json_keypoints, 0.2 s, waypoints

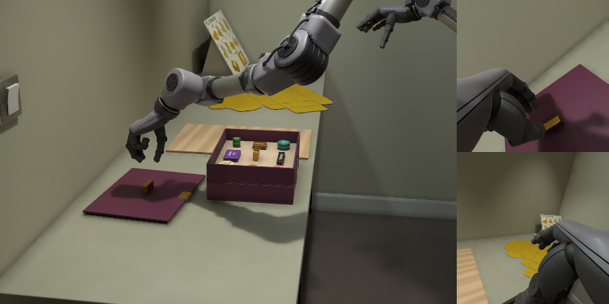R 431 -226 333, 38 42 -82, 92 -14 36, 96, tips 15 -12 123, 26 105 124, 5 106 125, -16 106 122, -40 102 103. L 404 618 110, 0 -1 -100, -78 -62 1, 26, tips 15 -26 124, 22 -67 125, 5 -68 125, -11 -40 66, -27 -38 59. Base. Camera -983 1381 676, 76 -56 -33, -59 -81 0
{"right": {"points": [385.8, -276.8, 432.1, 377.7, -218.3, 312.7, 485.0, -234.0, 354.0], "thumb": [15.0, -12.1, 123.1], "index": [25.9, 105.4, 124.4], "middle": [5.0, 106.3, 125.3], "ring": [-16.1, 106.2, 121.7], "little": [-39.7, 102.0, 103.2]}, "left": {"points": [404.8, 618.8, 229.7, 386.3, 603.2, 110.0, 422.3, 632.0, 109.5], "thumb": [15.0, -26.3, 124.2], "index": [22.3, -67.1, 125.2], "middle": [5.0, -67.7, 125.3], "ring": [-11.3, -40.0, 65.8], "little": [-27.1, -37.9, 59.1]}, "base": [0.0, 0.0, 0.000]}

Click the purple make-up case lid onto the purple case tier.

{"right": {"points": [385.9, -277.6, 432.4, 377.7, -219.2, 312.9, 485.0, -234.9, 354.2]}, "left": {"points": [406.2, 622.3, 197.0, 387.8, 607.5, 77.1, 423.9, 636.3, 76.9], "thumb": [15.0, -25.5, 124.4], "index": [22.3, -67.3, 125.2], "middle": [5.0, -68.1, 125.3], "ring": [-11.5, -40.1, 65.4], "little": [-27.4, -37.8, 59.2]}, "base": [-0.1, 0.0, 0.000]}
